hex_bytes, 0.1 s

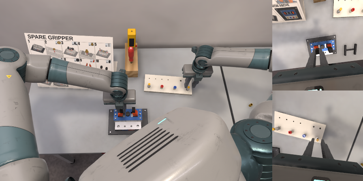R 289 980 519, 0 100 0, 100 0 3, 30. L -59 924 359, 0 100 1, 100 0 2, 14. Base. Camera 1053, 1 90 44, 100 -1 0

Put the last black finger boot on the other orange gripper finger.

8017FE841800800800C3B800800800800800800EEF800800800
